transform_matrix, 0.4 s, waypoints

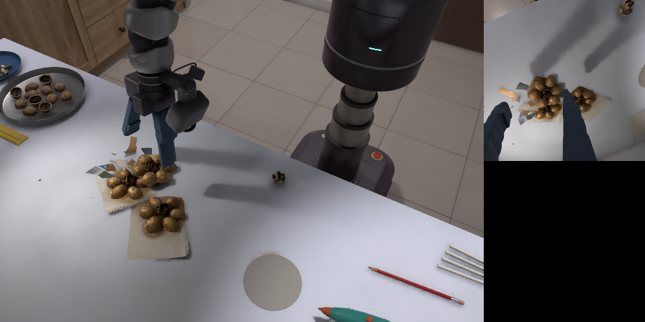R 681 -252 76, 17 9 -98, 20 97 12, 116. Camera 1077 161 718, -56 -32 -76, -50 87 0
matrix: -0.965 0.205 0.166 0.681 0.222 0.971 0.090 -0.252 -0.143 0.123 -0.982 0.076; gripper: 0.116

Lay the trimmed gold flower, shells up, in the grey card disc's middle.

matrix: -0.958 0.218 0.185 0.684 0.238 0.967 0.094 -0.251 -0.159 0.134 -0.978 0.058
